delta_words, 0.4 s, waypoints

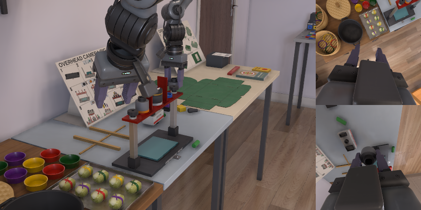R 67 503 1575, 0 100 -4, 87 -3 -49, 44. L -93 286 796, -24 83 51, 90 0 43, 50. Base. Camera 1480, 0 35 93, 100 0 0

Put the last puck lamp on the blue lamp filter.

R left 16 up 91 near 92 tipaway 1 close 6 L right 0 B500500500
